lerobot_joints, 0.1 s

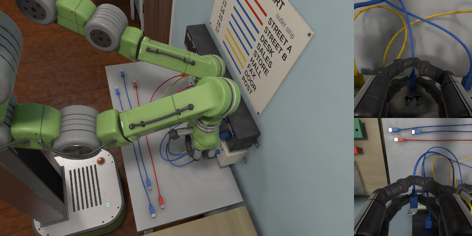R joints 9 -21 72 65 111 158 13, 463 -255 256, 0 0 -100, 0 100 0, 0, tips 19 -2 146, 18 7 146, -18 12 146, -18 -11 146. L joints -29 24 36 24 31 -102 -30, 550 -64 118, 0 0 -100, 1 100 0, 0, tips 19 4 147, 18 -4 147, -18 -11 146, -18 12 146. Torso joints 804. Base. Camera 253 -530 925, 23 49 -84, 95 -29 10
{"right_j1.pos": 8.5, "right_j2.pos": -20.8, "right_j3.pos": 72.1, "right_j4.pos": 65.1, "right_j5.pos": 111.1, "right_j6.pos": 158.1, "right_j7.pos": 12.9, "right_grip.pos": 0, "right_thumb_x.pos": 19.0, "right_thumb_y.pos": -2.4, "right_thumb_z.pos": 146.2, "right_index_x.pos": 18.4, "right_index_y.pos": 6.5, "right_index_z.pos": 146.2, "right_middle_x.pos": -18.4, "right_middle_y.pos": 12.4, "right_middle_z.pos": 146.0, "right_ring_x.pos": -18.4, "right_ring_y.pos": -10.6, "right_ring_z.pos": 145.8, "left_j1.pos": -29.3, "left_j2.pos": 24.3, "left_j3.pos": 36.4, "left_j4.pos": 24.0, "left_j5.pos": 31.3, "left_j6.pos": -101.7, "left_j7.pos": -29.6, "left_grip.pos": 0, "left_thumb_x.pos": 18.7, "left_thumb_y.pos": 4.3, "left_thumb_z.pos": 146.9, "left_index_x.pos": 18.4, "left_index_y.pos": -4.5, "left_index_z.pos": 146.9, "left_middle_x.pos": -18.4, "left_middle_y.pos": -10.9, "left_middle_z.pos": 145.7, "left_ring_x.pos": -18.4, "left_ring_y.pos": 12.2, "left_ring_z.pos": 145.6, "t1.pos": 803.7, "forward.pos": 0.0, "left.pos": 0.0, "turn_left.pos": 0.0}

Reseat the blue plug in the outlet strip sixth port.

{"right_j1.pos": 8.5, "right_j2.pos": -20.9, "right_j3.pos": 72.2, "right_j4.pos": 65.2, "right_j5.pos": 111.1, "right_j6.pos": 158.1, "right_j7.pos": 12.9, "right_grip.pos": 0, "right_thumb_x.pos": 18.8, "right_thumb_y.pos": 28.3, "right_thumb_z.pos": 124.0, "right_index_x.pos": 18.4, "right_index_y.pos": -36.4, "right_index_z.pos": 112.7, "right_middle_x.pos": -18.4, "right_middle_y.pos": -31.3, "right_middle_z.pos": 114.5, "right_ring_x.pos": -18.4, "right_ring_y.pos": 32.4, "right_ring_z.pos": 114.6, "left_j1.pos": -29.4, "left_j2.pos": 23.7, "left_j3.pos": 37.2, "left_j4.pos": 24.2, "left_j5.pos": 31.6, "left_j6.pos": -102.4, "left_j7.pos": -29.3, "left_grip.pos": 0, "left_thumb_x.pos": 18.7, "left_thumb_y.pos": 11.4, "left_thumb_z.pos": 144.9, "left_index_x.pos": 18.4, "left_index_y.pos": -8.5, "left_index_z.pos": 143.9, "left_middle_x.pos": -18.4, "left_middle_y.pos": -9.9, "left_middle_z.pos": 143.7, "left_ring_x.pos": -18.4, "left_ring_y.pos": 10.2, "left_ring_z.pos": 143.6, "t1.pos": 803.7, "forward.pos": 0.1, "left.pos": 0.0, "turn_left.pos": 0.0}
